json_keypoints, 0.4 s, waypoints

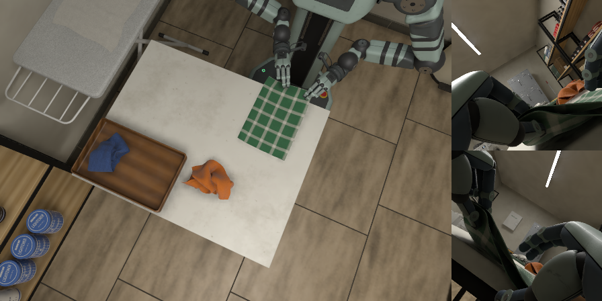R 277 -18 13, 71 43 -56, 60 6 80, 50, tips 13 8 104, 20 71 106, 6 70 105, -8 34 55. L 304 64 40, 71 -44 -55, -59 4 -81, 0, tips 11 -30 105, 14 -42 105, 2 -40 106, -8 -36 47. Base. Camera 867 10 1065, -24 -12 -96, -41 91 -1
{"right": {"points": [191.9, -69.5, 80.4, 255.9, -19.8, -14.7, 297.6, -15.6, 41.3], "thumb": [12.6, 8.0, 104.5], "index": [19.9, 70.9, 105.6], "middle": [5.6, 70.3, 105.0], "ring": [-8.4, 33.7, 55.4]}, "left": {"points": [218.5, 116.5, 105.8, 298.4, 64.6, 32.2, 310.2, 63.7, 48.3], "thumb": [10.5, -29.7, 105.4], "index": [14.2, -41.8, 105.1], "middle": [2.0, -40.2, 105.7], "ring": [-8.4, -36.4, 47.3]}, "base": [0.0, 0.0, 0.000]}

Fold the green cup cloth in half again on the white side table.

{"right": {"points": [224.9, -69.1, 83.1, 286.1, -19.6, -14.1, 329.6, -15.3, 40.9], "thumb": [12.6, 7.8, 104.5], "index": [19.9, 71.1, 105.7], "middle": [5.6, 70.5, 105.0], "ring": [-8.4, 33.8, 54.8]}, "left": {"points": [219.2, 115.9, 105.2, 299.1, 63.9, 31.6, 310.9, 63.1, 47.7], "thumb": [14.3, -52.6, 96.7], "index": [16.4, -30.6, 101.1], "middle": [3.7, -30.7, 100.3], "ring": [-8.3, -35.9, 47.7]}, "base": [0.2, -0.2, 0.000]}
